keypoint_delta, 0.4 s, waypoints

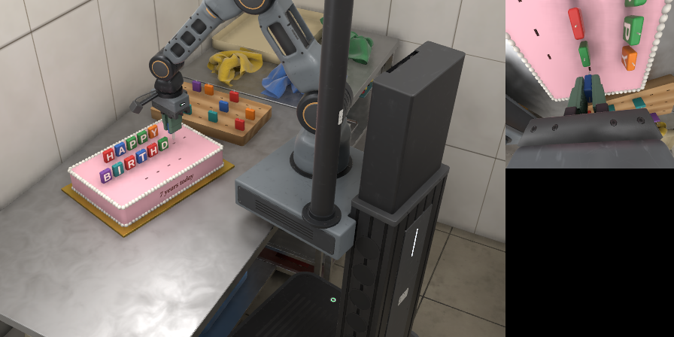R -221 953 1433, 0 100 0, -73 0 68, 11. Base. Camera 1082, 0 61 79, 100 0 0

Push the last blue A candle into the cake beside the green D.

R500507500492500508508500493 B500500500
